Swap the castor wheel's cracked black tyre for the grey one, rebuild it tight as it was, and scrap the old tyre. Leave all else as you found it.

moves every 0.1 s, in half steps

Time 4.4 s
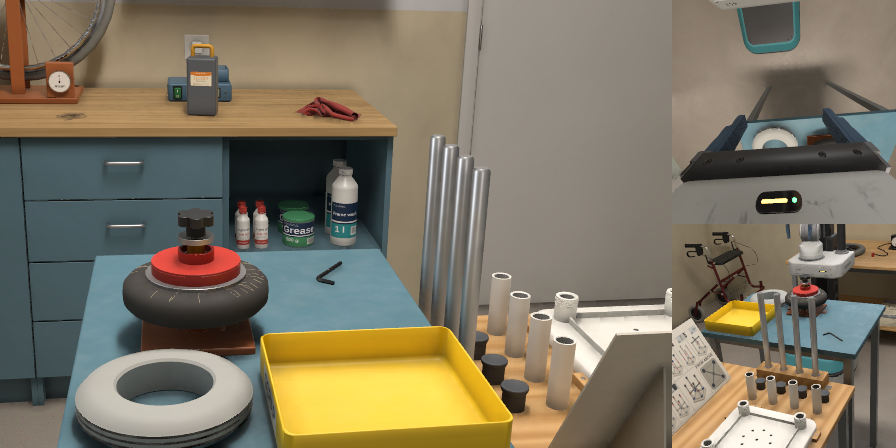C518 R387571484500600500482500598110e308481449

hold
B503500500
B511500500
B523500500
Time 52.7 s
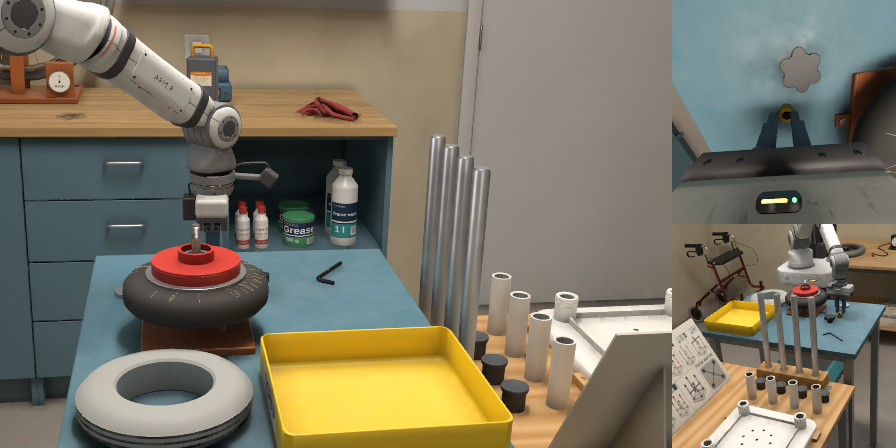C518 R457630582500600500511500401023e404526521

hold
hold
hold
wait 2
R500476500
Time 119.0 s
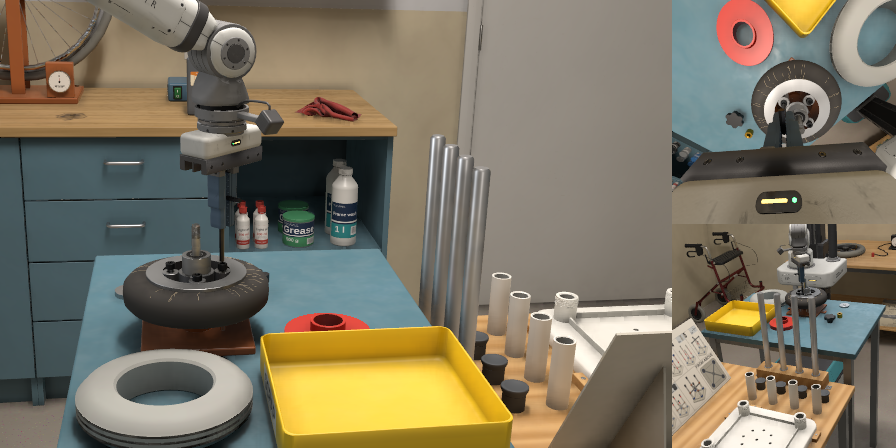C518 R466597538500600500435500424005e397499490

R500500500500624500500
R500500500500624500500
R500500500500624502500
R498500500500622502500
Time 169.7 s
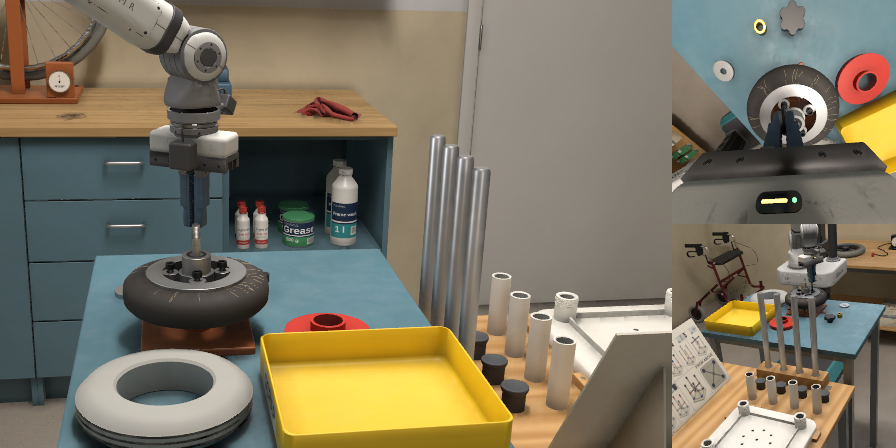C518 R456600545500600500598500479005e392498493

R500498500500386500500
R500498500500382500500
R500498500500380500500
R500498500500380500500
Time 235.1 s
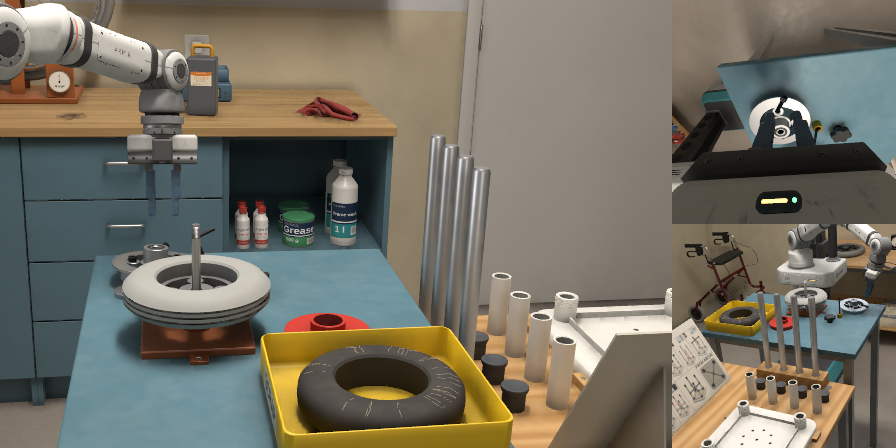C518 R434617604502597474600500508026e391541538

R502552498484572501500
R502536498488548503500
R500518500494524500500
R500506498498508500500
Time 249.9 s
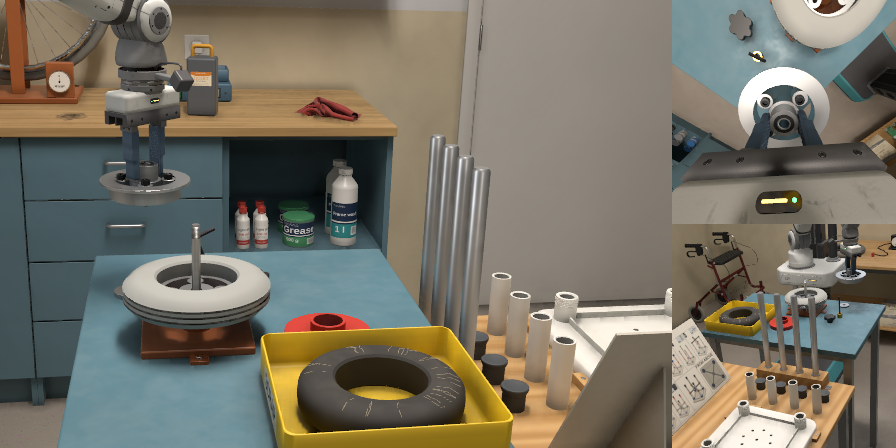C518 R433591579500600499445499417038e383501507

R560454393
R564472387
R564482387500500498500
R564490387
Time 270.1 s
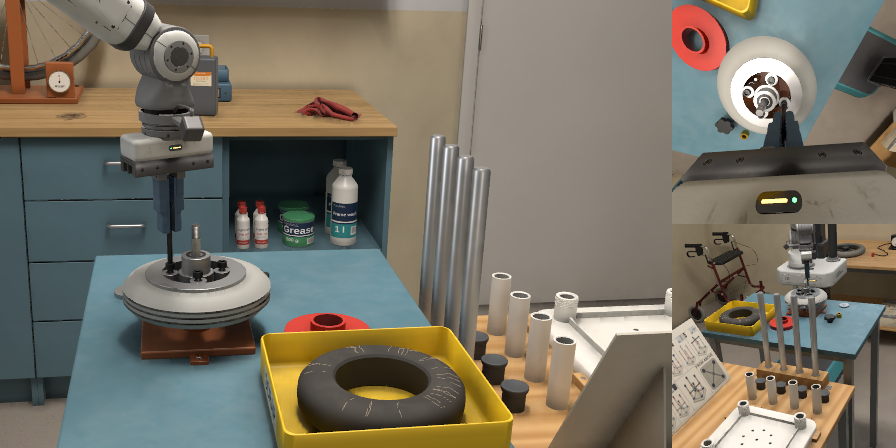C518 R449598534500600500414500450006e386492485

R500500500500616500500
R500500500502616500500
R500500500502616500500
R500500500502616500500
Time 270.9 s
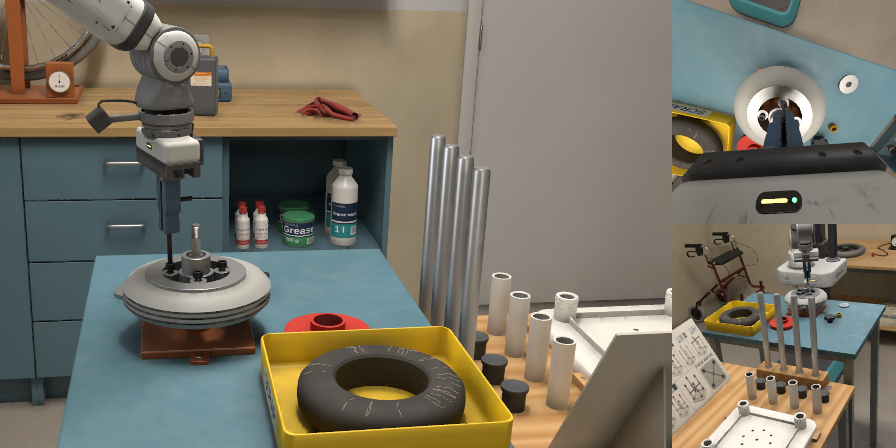C518 R449598534501600500457500590006e386492485

R500500502500616500500
R500500502500616502500
R500500502502616502500
R500500500502618500500
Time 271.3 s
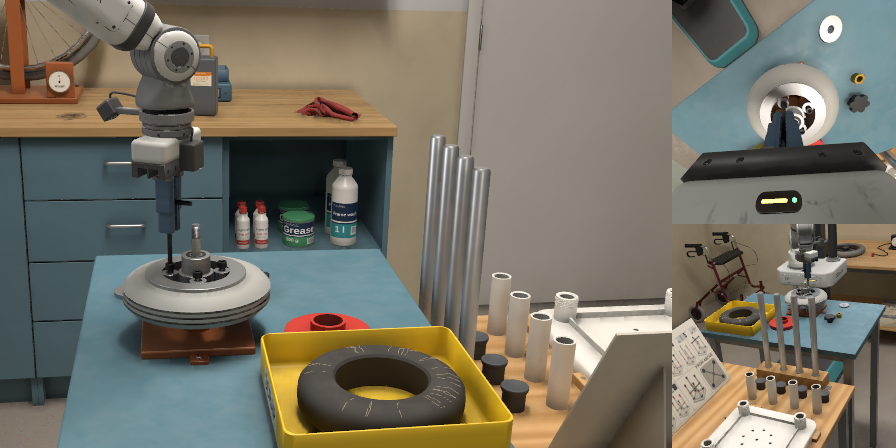C518 R449598535500600500538500593006e386492486

R500500500502618500500
R500500500500616500500
R500500500502616500500
R500500500502616500500
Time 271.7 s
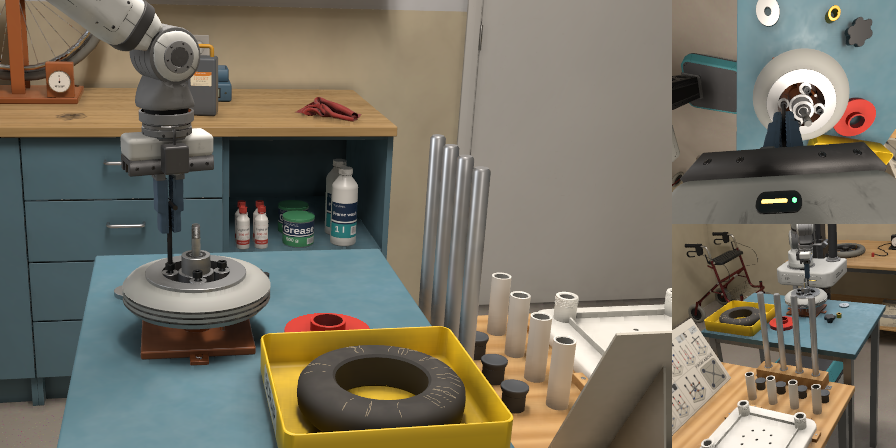C518 R449598535500600500594500535006e386492485

R500500500502616500500
R500500500500616502500
R500500500500618502500
R500498500502610500500
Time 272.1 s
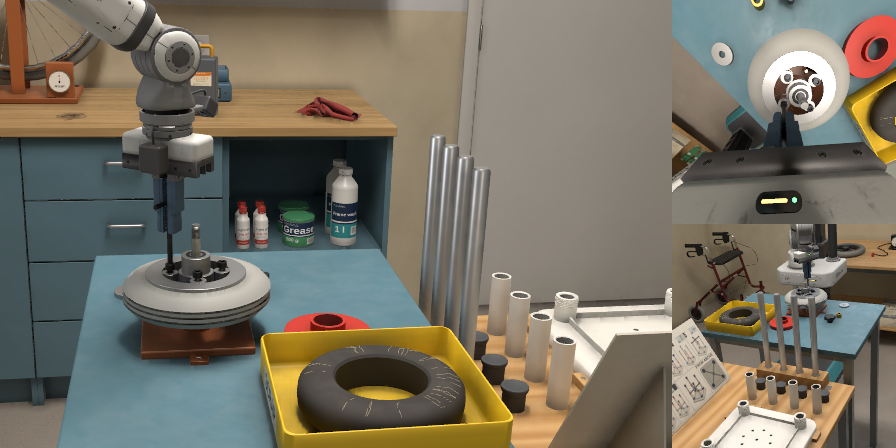C518 R449598535500600500589500454006e386492486

R500492500502570500500
R500486500500520500500
R500488500500456500500
R500494500500406498500
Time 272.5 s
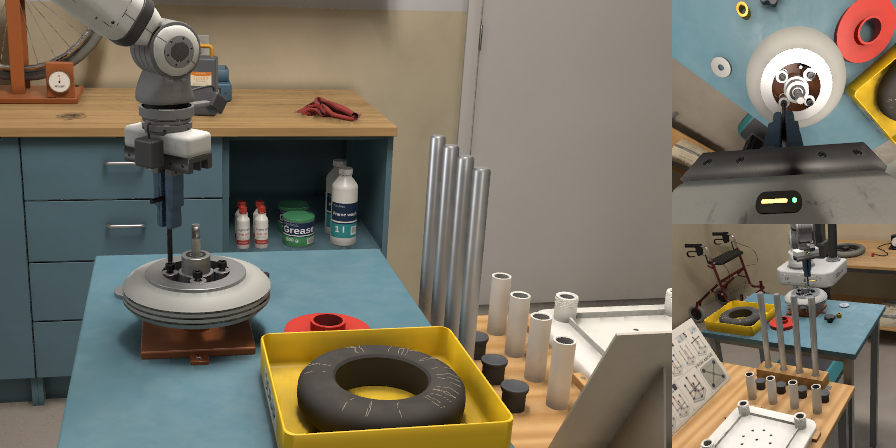C518 R449597535500600500589500455006e385492485

R500498500500382498500
R500500502498378500500
R498500500498378500500
R498500500500378500500
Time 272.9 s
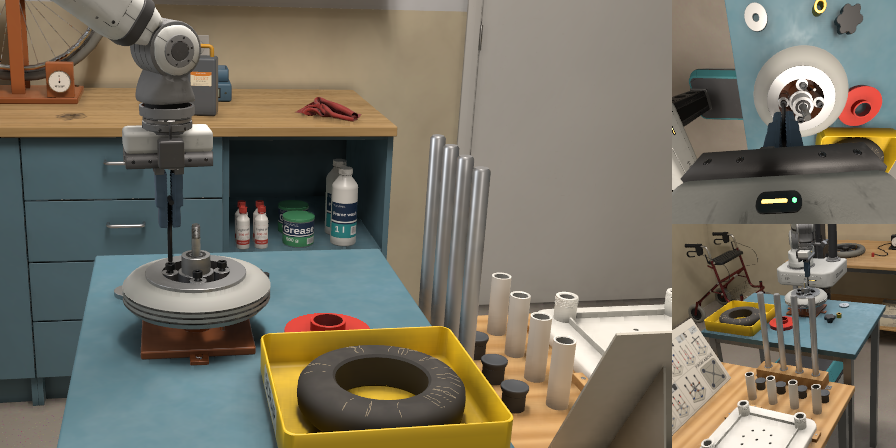C518 R449597535500600500592500539006e385492485

R498500498500376500500
R500500500500376500500
R500500500500376500500
R500498500500378498500
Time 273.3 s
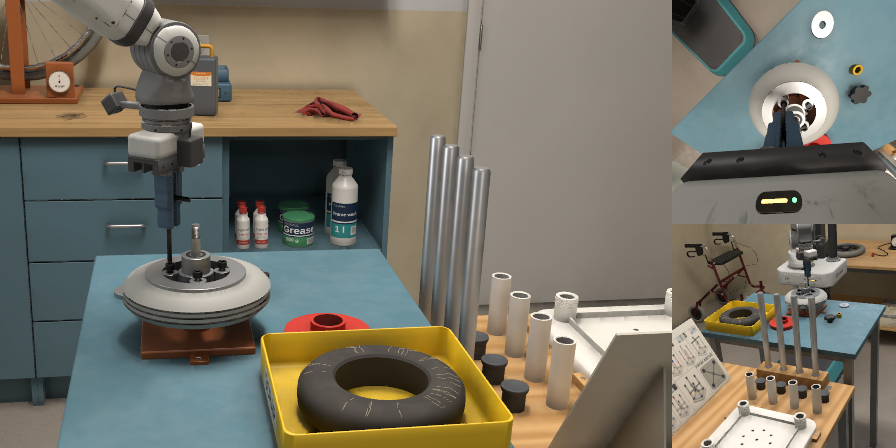C518 R449597535500600500528500596006e385492485

R500498498500376498500
R500500500498376500500
R500500500498376500500
R500500500500376500500
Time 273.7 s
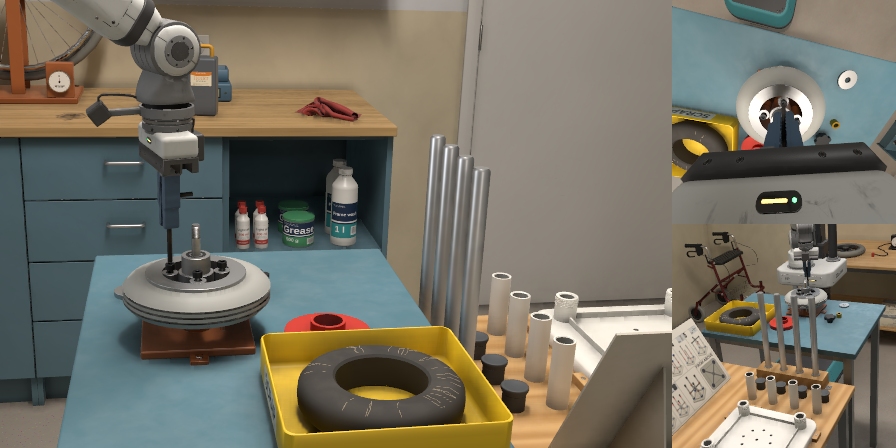C518 R449597535500600500444500583006e385492485

R500498500500376498500
R500500500500378498500
R500500500500378500500
R500500498500376500500
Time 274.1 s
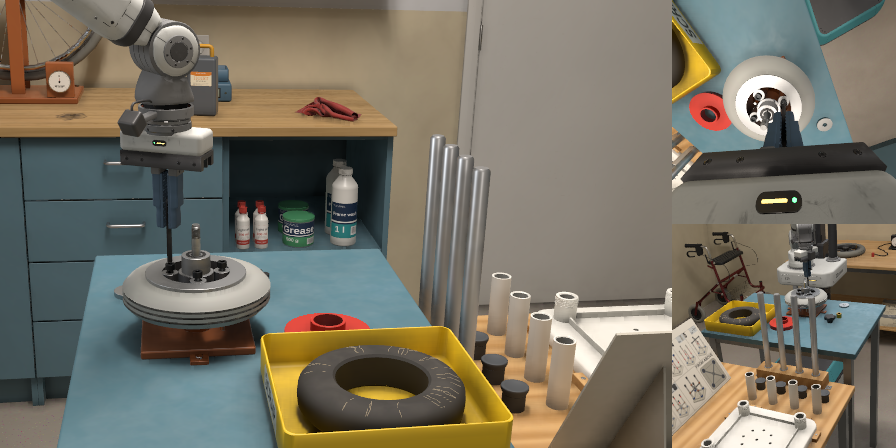C518 R449597535500600500401500511006e385492485

R500498500500376498500
R500500500500376498500
R500500500498376498500
R500500500498376500500
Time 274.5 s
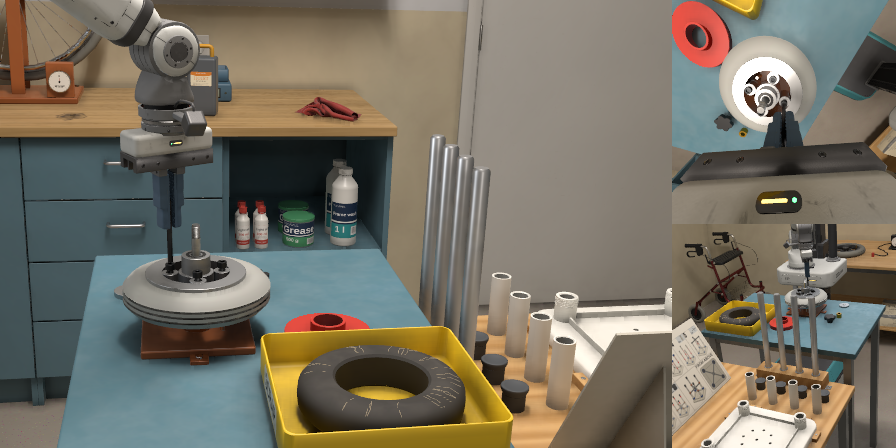C518 R449597534500600500429500430006e385492485

R500498500500376500500
R500500500500386500500
R500502500500426498500
R500504500500470500500
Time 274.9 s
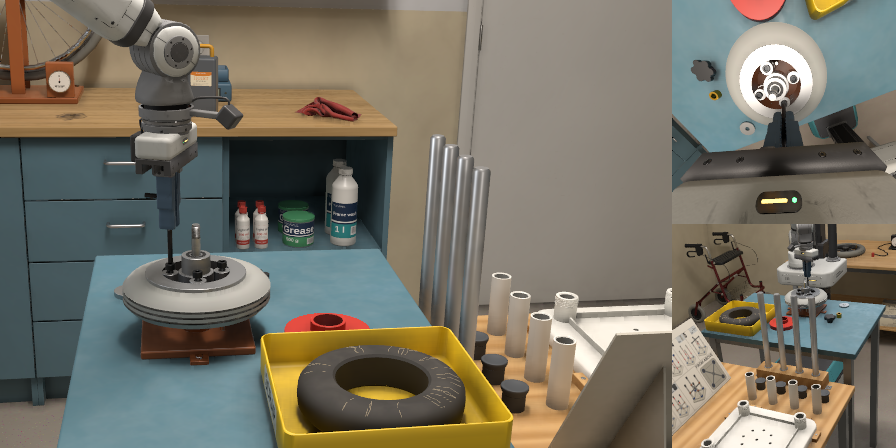C518 R449597535501600500486500401006e385492485

R500506500500494500500
R500508498
R500508500
hold
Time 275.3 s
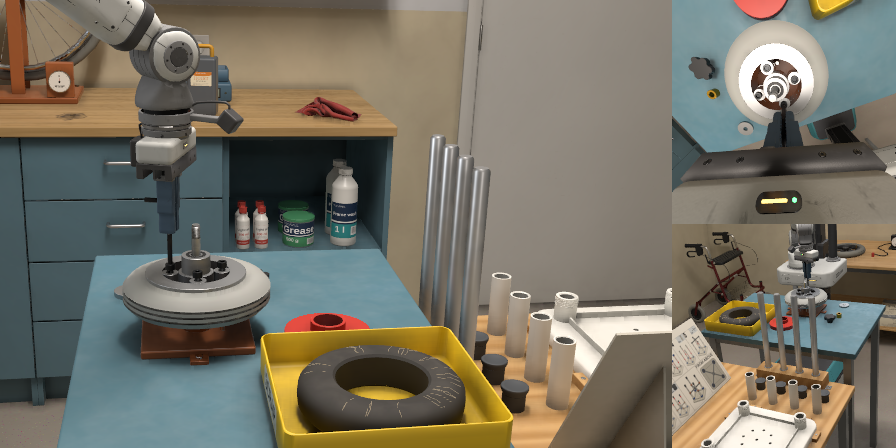C518 R449599535500600500487500401006e386492485

R500500500
hold
hold
hold
R500500500500548500500
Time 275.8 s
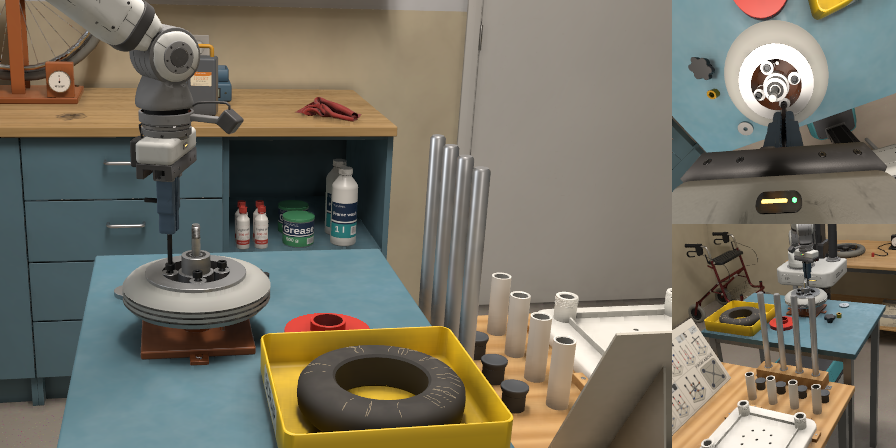C518 R449598535500600500487500401006e386492485

R500500500500598500500
R500500500502622500500
R500500500502622500500
R500500500500622500500
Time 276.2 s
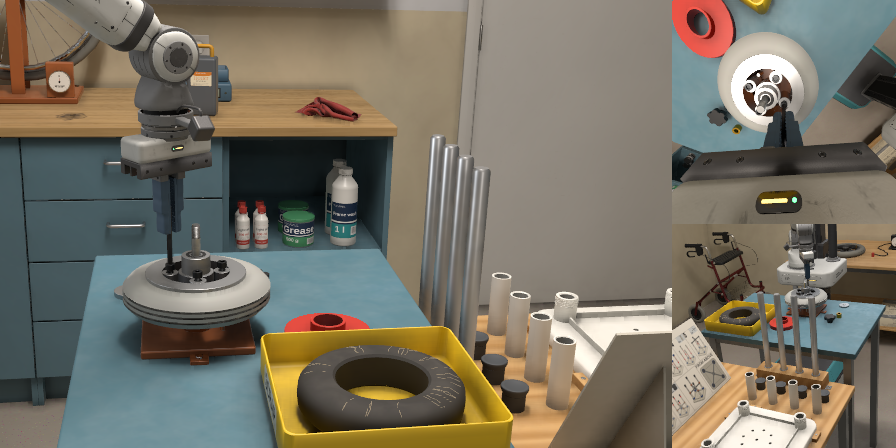C518 R449598534501600500422501437006e385492485

R500500500500624502500
R500500500502624502500
R500500500502624500500
R500500500500624500500
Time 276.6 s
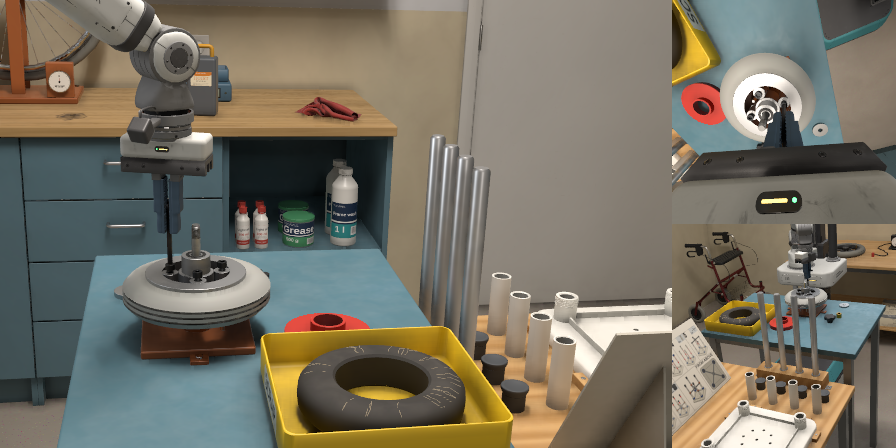C518 R449599535500600500402500520006e386492485

R500500500500622502500
R500500500502622502500
R500500500502624500500
R500500500500624500500
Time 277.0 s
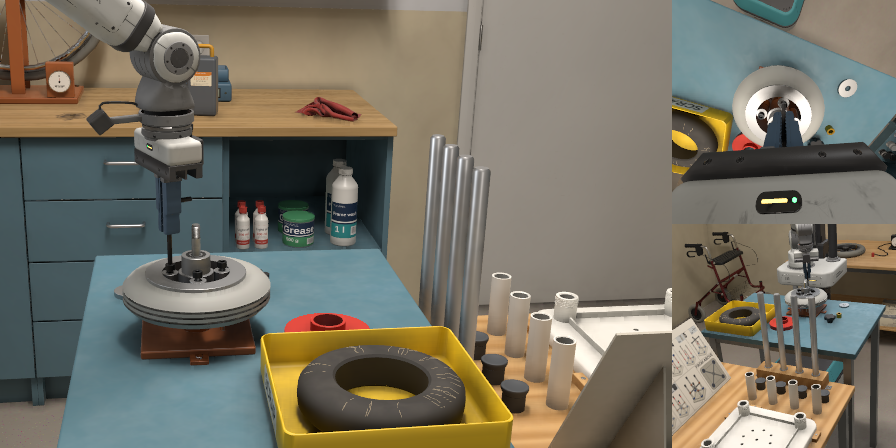C518 R449599535500600500453500588006e386492485

R500500500500624502500
R500500500500624502500
R500500500500624500500
R500500500500624500500
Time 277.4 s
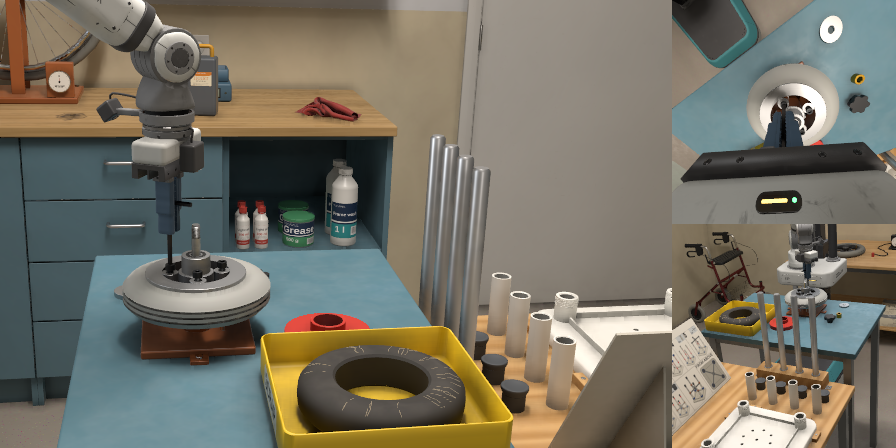C518 R449599535500600500538500593005e386492486

R500500500502624500500
R500500500502624500500
R500500500500622500500
R500500500500622500500
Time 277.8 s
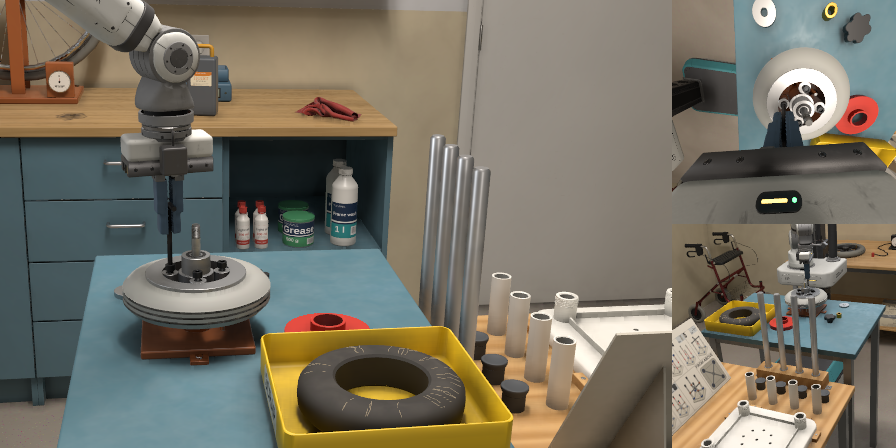C518 R449599535500600500595500530005e386492486

R500500500502624500500
R500500500502624500500
R500498500502616502500
R500492500500576500500
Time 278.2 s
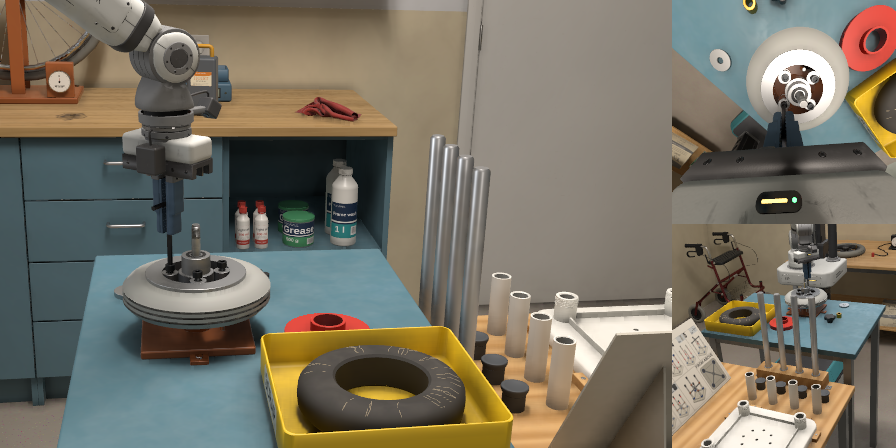C518 R449599535500600500585500447005e386492485

R500486500500522500500
R500486500500456500500
R500494500500406500500
R500500500500382498500
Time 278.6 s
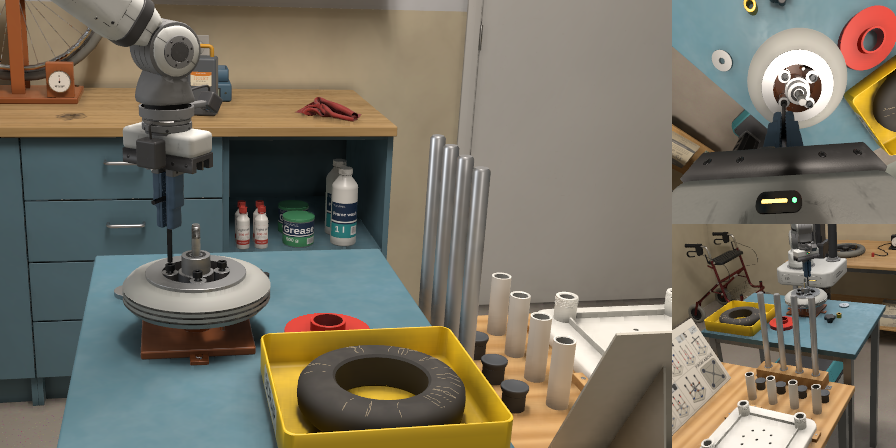C518 R449597535500600500594500465005e385492485

R498500500500378498500
R498498500500378500500
R500498500498378500500
R502500500498376500500
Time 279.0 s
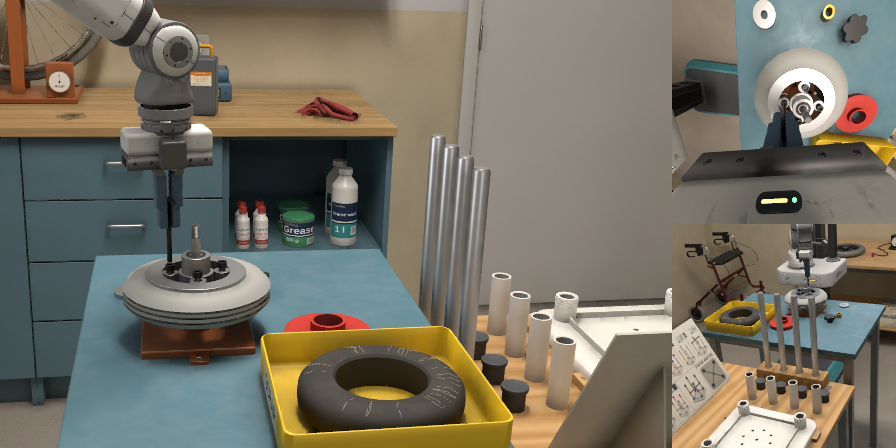C518 R449597535500600500587500549005e385492485

R500500500500376500500
R500500500500376500500
R500500500500378498500
R498500500500376498500
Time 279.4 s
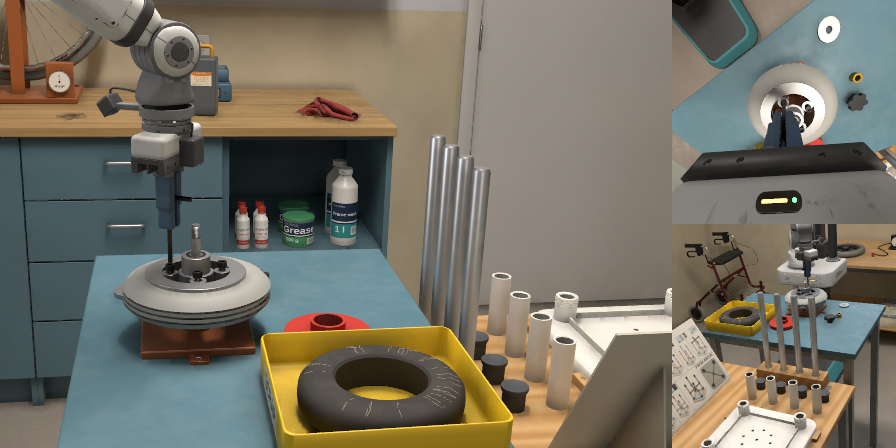C518 R449597535500600500518500598005e385492485

R498500500498376500500
R500498498498376500500
R500500500500376500500
R500500500500376500500
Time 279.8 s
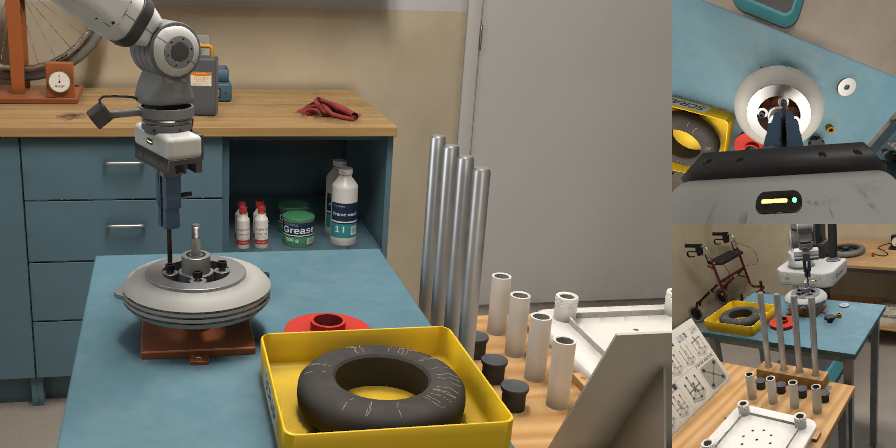C518 R449597535500600500435500576005e385492485

R500500500500378498500
R500498500500378498500
R500498498500376498500
R500498498498376500500
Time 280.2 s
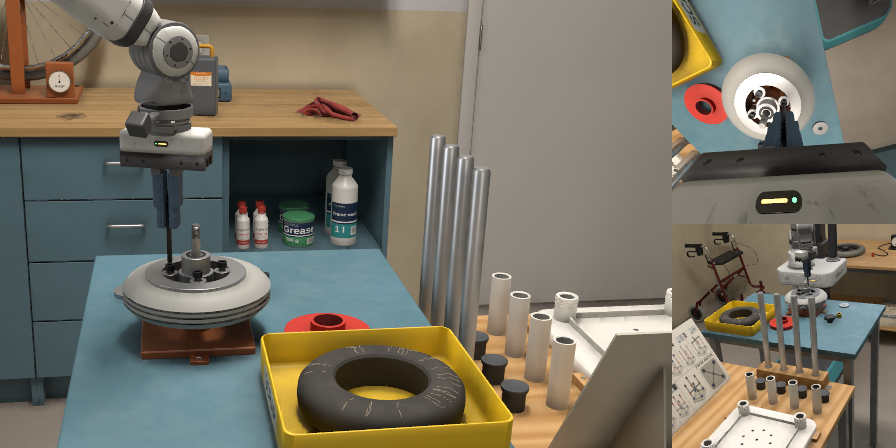C518 R449597535500600500400500499005e385492485

R500500500498376500500
R500500502500376500500
R500500500500376498500
R500500498500378498500
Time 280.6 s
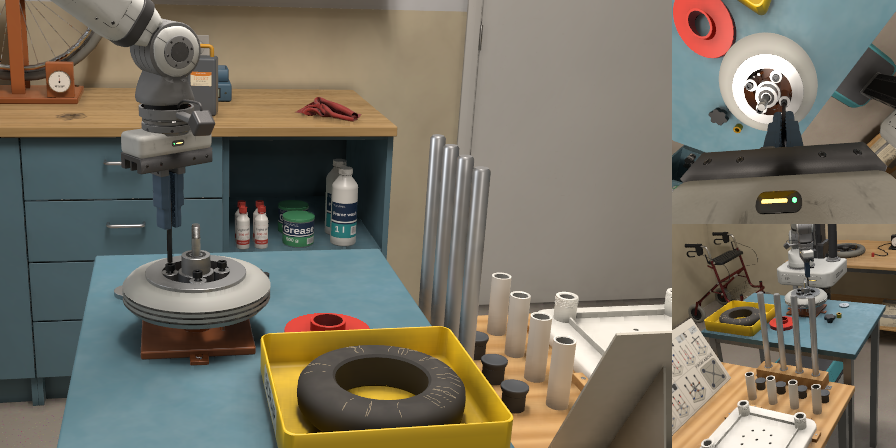C518 R449597535500600500437500422005e385492485

R500500500500384500500
R500502500500424500500
R500504500
R500508500
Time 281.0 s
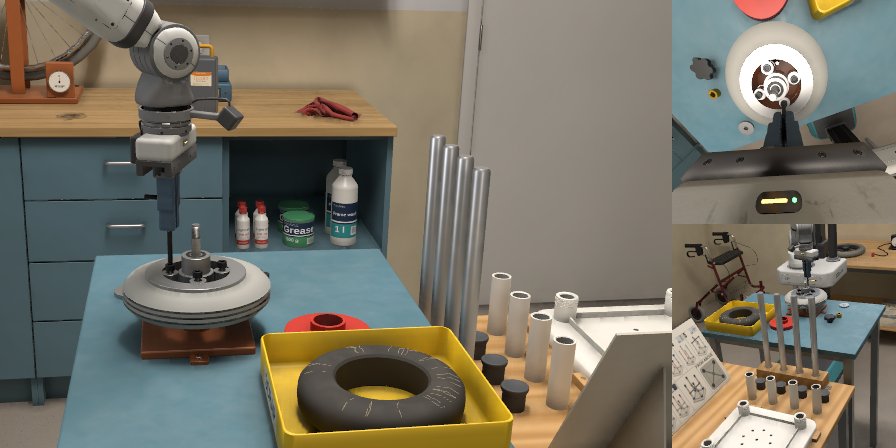C518 R449597534500600500487500401005e385492485

R500508500500500500500
R500506500
hold
hold
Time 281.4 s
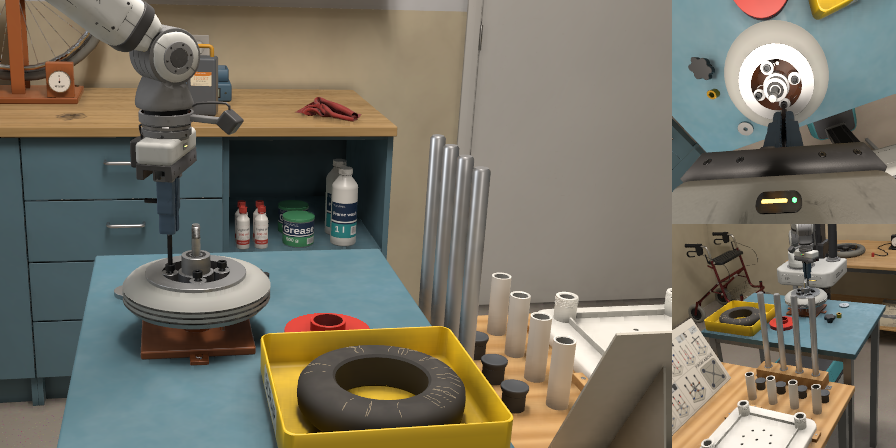C518 R449599535500600500487500401005e386492485

R500500500500548500500
R500500500500598500500
R500500500500622500500
R500500500502622502500
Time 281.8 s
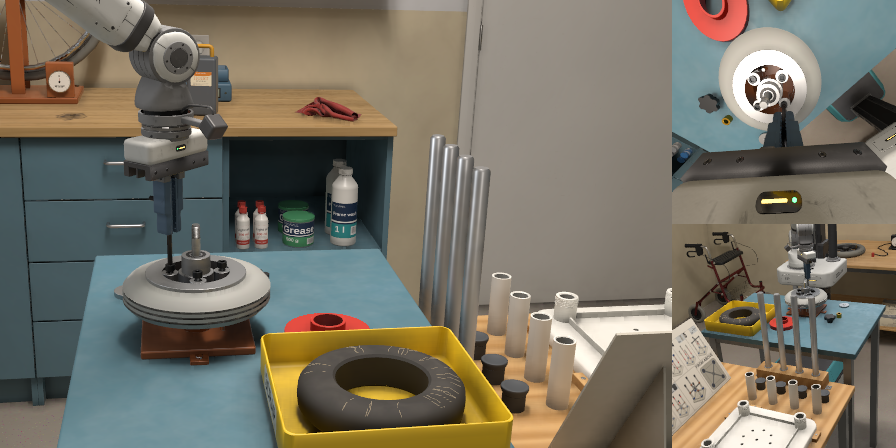C518 R449599535501600500437500422005e386492486

R500500500502622502500
R500500500500624500500
R500500500500624500500
R500500500500624500500
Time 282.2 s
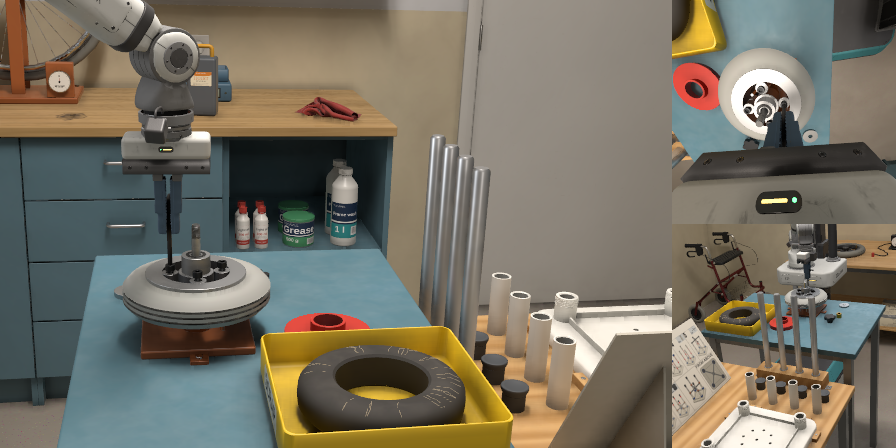C518 R449599535500600500400500498005e386492486

R500500500502624502500
R500500500500624500500
R500500500500622500500
R500500500502622500500
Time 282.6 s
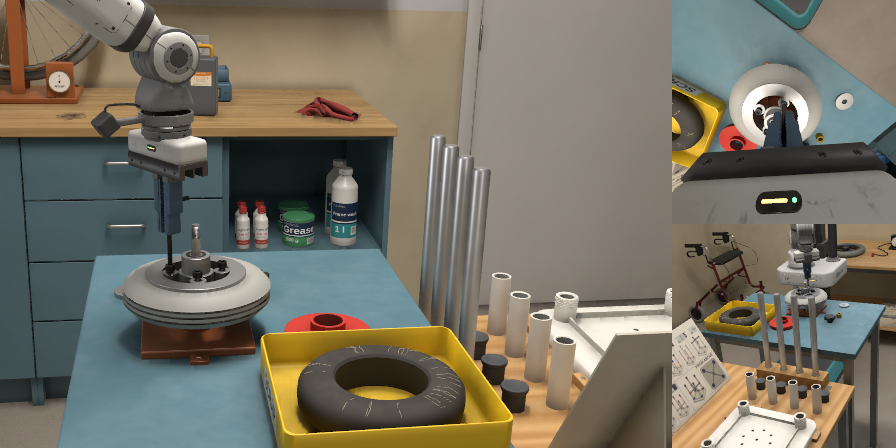C518 R449599535500600500435501576005e386492486

R500500500502624502500
R500500500502624500500
R500500500500624500500
R500500500500624500500
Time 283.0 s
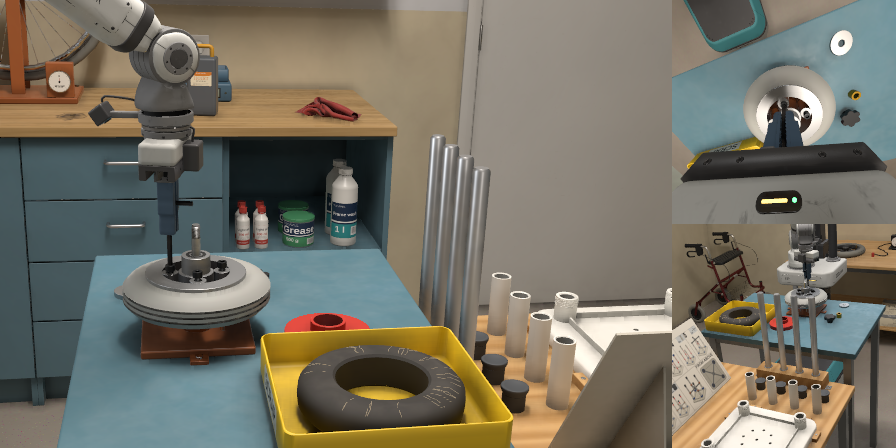C518 R449599535501600500517500599005e386492486

R500500500502624502500
R500500500502624500500
R500500500500624500500
R500500500500622500500
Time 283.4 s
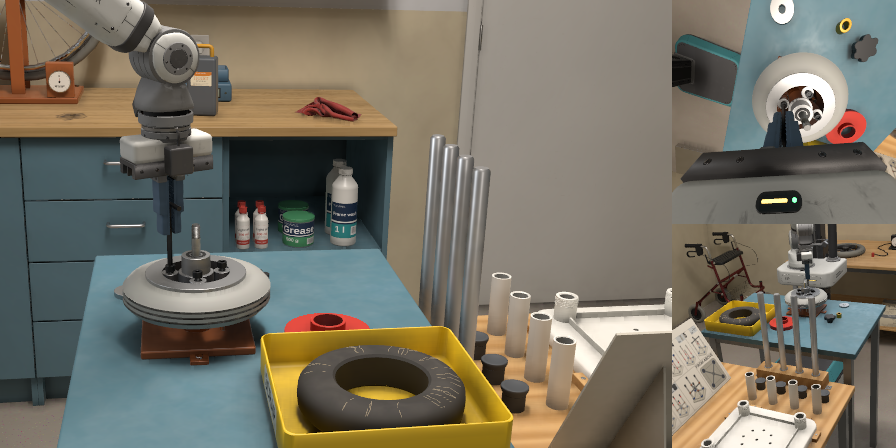C518 R449599535500600500587500550005e386492486

R500500500502622502500
R500500500502624500500
R500500500500624500500
R500498500500616500500
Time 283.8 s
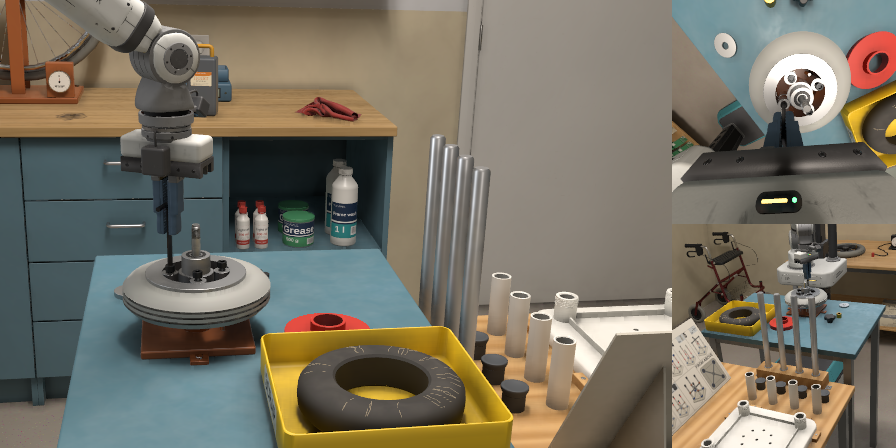C518 R449599535500600500594500465005e386492486

R500492500500576500500
R500486500500522500500
R500486500500456500500
R500494500500406500500
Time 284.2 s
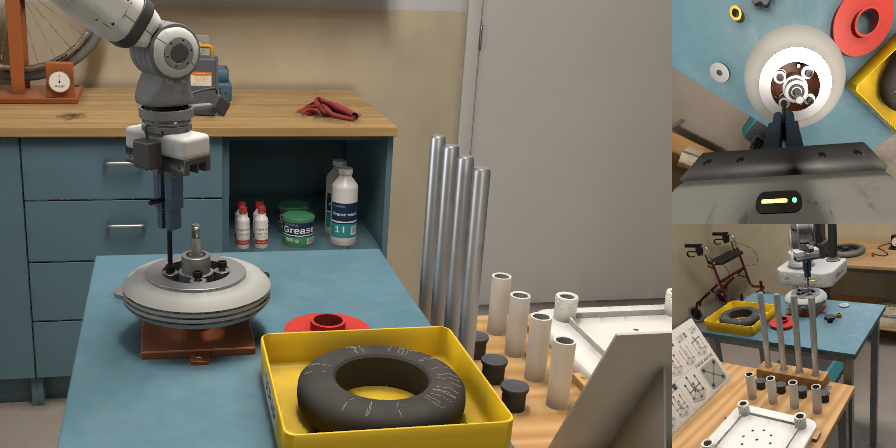C518 R449597535500600500585500447005e385492485

R500500500500382500500
R500500500500378500500
R500500500500378500500
R500500500500378500500
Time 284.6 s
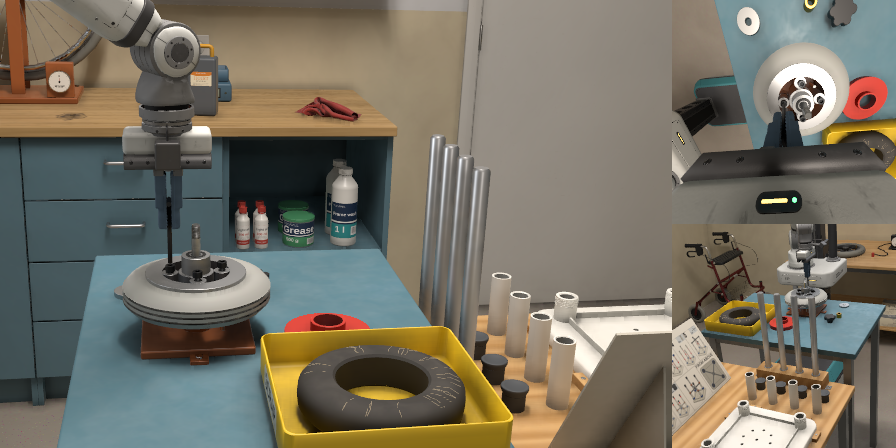C518 R449597535500600500596500529005e385492485

R498500500500376500500
R498500500500376498500
R500498500500376498500
R500498500500376500500
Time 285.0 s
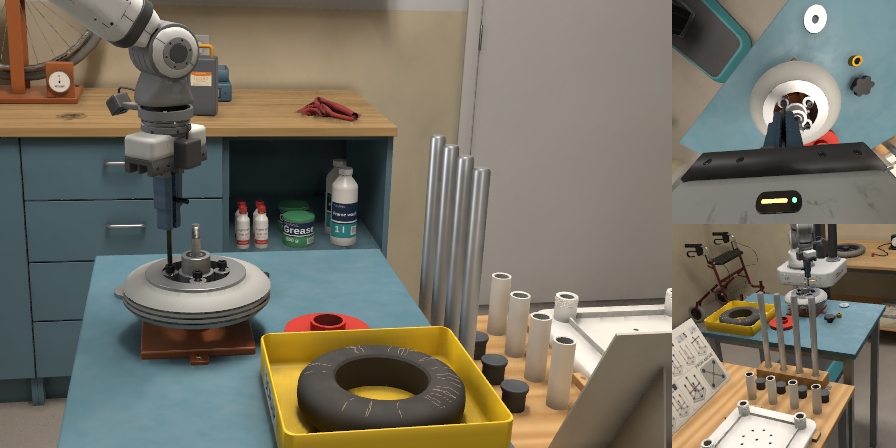C518 R449597535501600500539499592005e385492485

R500500500498376500500
R500500498498378498500
R500500500500378498500
R500498500500376500500
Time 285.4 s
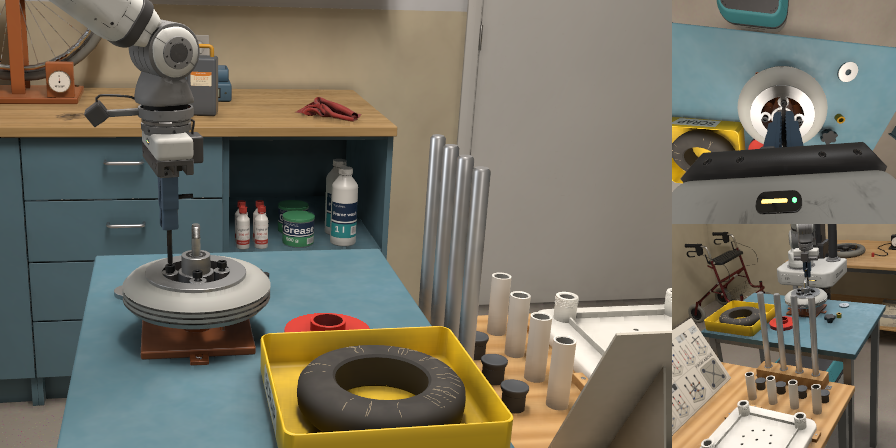C518 R449597535501600500454500589005e385492485

R500500500498376500500
R500500500498376500500
R500500498500376500500
R500498498500376500500
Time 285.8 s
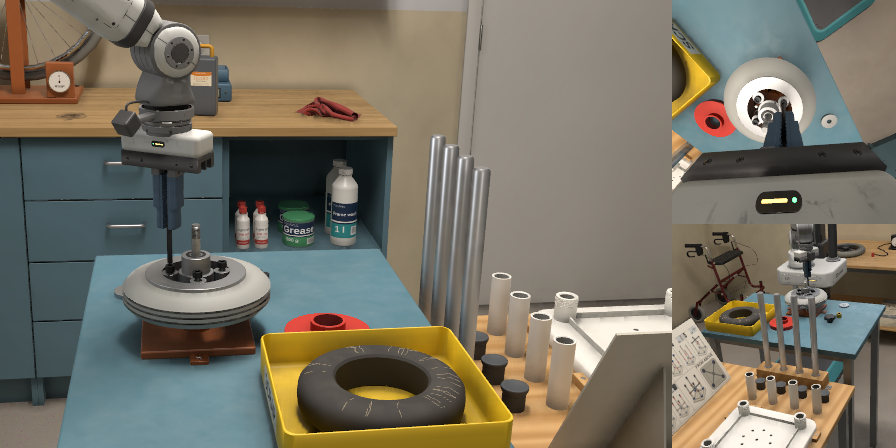C518 R449597535500600500402500521005e385492485

R500500500500376498500
R500500502500376498500
R500500500500378500500
R500498498500378500500
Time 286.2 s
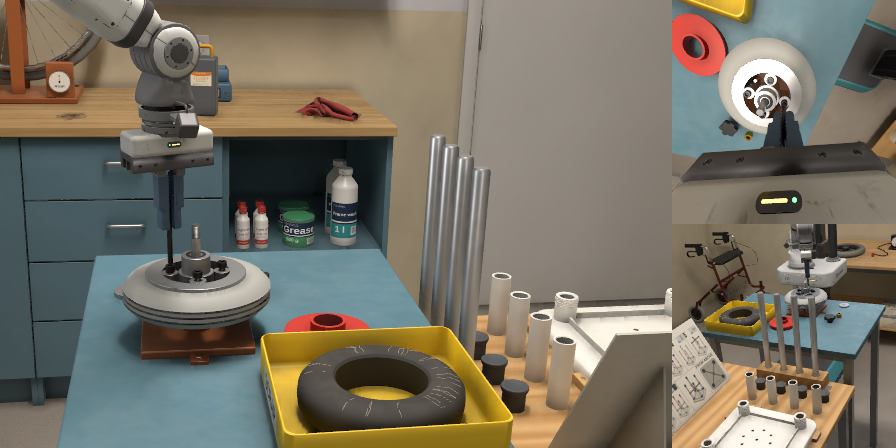C518 R449597535500600500421500438005e385492485

R500500500500376498500
R500500500500384498500
R500502500500424500500
R500504500
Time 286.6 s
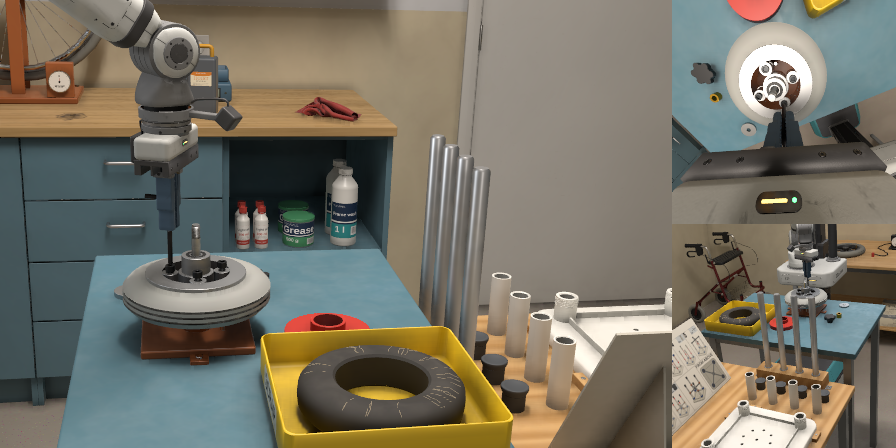C518 R449597535500600500485500401005e385492485

R500508500
R498508500
R500506500
hold
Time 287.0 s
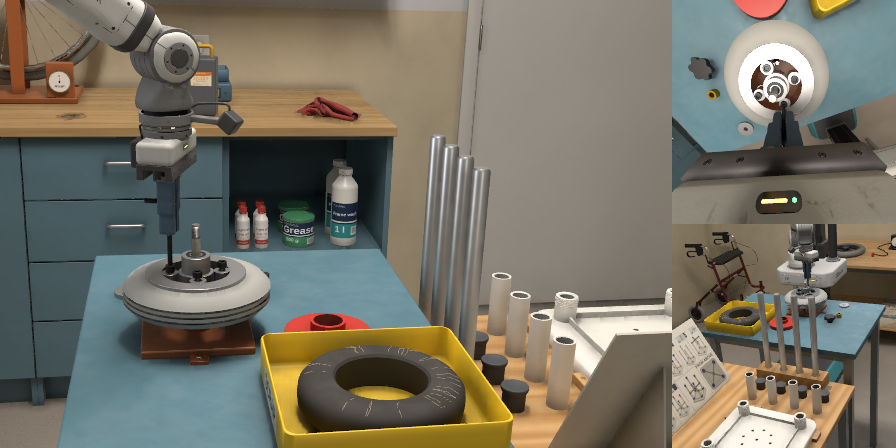C518 R449599535500600500487500401005e386492485

R500500500
hold
R500500500500506500500
R500500500500548500500
R500500500500594500500
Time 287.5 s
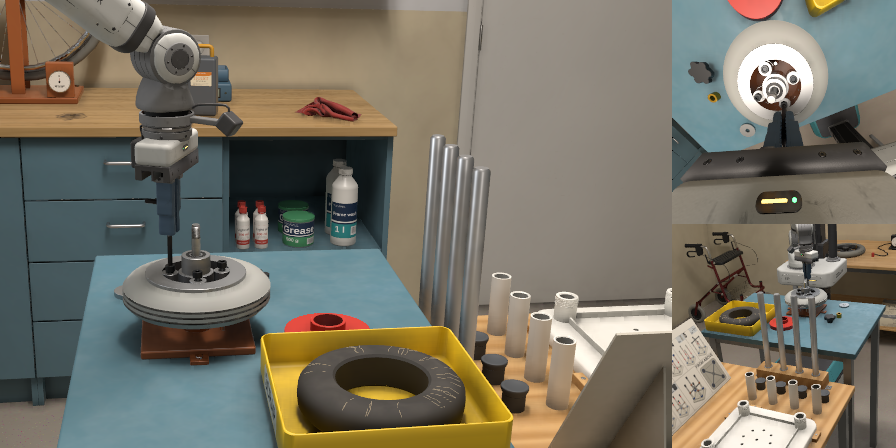C518 R449599535500600500475500403005e386492486

R500500500500618500500
R500500500500622500500
R500500500500622500500
R500500500500624500500
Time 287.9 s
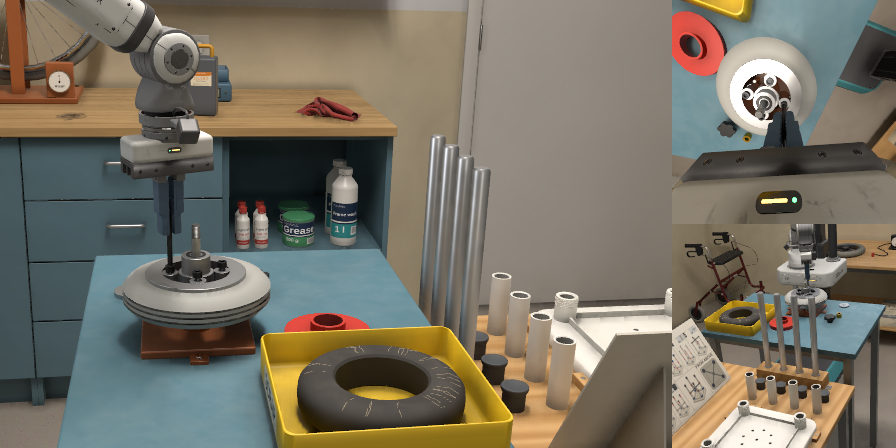C518 R449599535500600500410500455005e386492486

R500500500502624500500
R500500500502624500500
R500500500502624500500
R500500500500624502500
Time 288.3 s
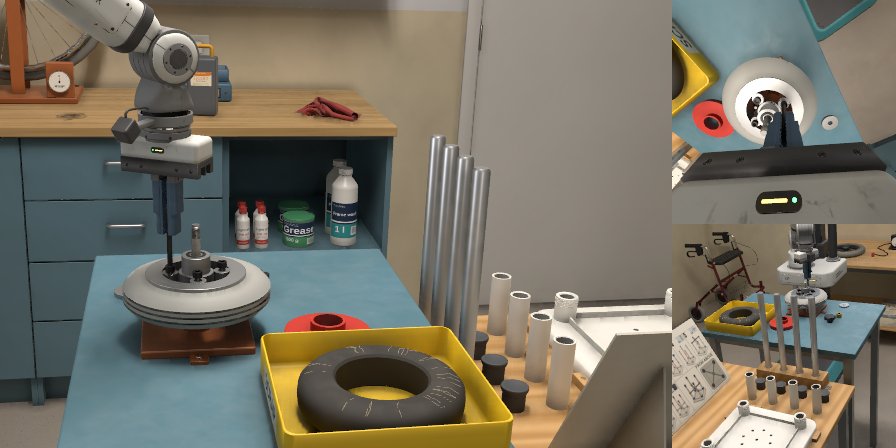C518 R449599535501600500405500531005e386492486

R500500500500622502500
R500500500502622500500
R500500500502624500500
R500500500500624500500
